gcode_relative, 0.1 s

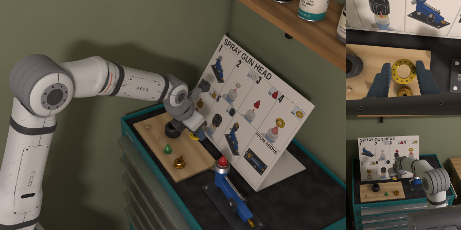R 637 -17 112, 44 -3 -90, -6 -100 0, 36. Camera -67 -661 980, 52 56 -65, 73 -68 1

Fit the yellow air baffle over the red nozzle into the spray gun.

G91 G1 X-5.1 Y-18.8 Z14.4 A-0.3 B0.3 C-2.0 S32.4
